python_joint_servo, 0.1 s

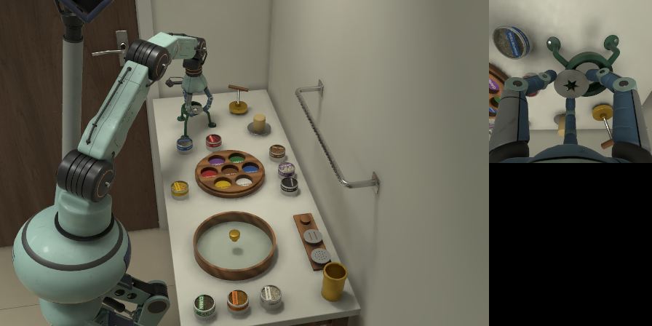R joints -58 46 65 -9 65 3, 315 537 103, -1 0 -100, 52 86 0, 54, tips 0 -33 147, 31 18 147, -31 18 147. Torso joints 201. Base. Camera 152 -1235 1247, 15 77 -62, 98 -18 2
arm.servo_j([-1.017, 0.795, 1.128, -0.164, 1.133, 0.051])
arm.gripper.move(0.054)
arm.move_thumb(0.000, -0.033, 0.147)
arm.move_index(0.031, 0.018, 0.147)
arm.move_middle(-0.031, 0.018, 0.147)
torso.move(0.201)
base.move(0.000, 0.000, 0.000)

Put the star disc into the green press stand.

arm.servo_j([-1.018, 0.790, 1.125, -0.164, 1.140, 0.051])
arm.gripper.move(0.039)
arm.move_thumb(0.000, -0.029, 0.146)
arm.move_index(0.027, 0.015, 0.146)
arm.move_middle(-0.027, 0.015, 0.146)
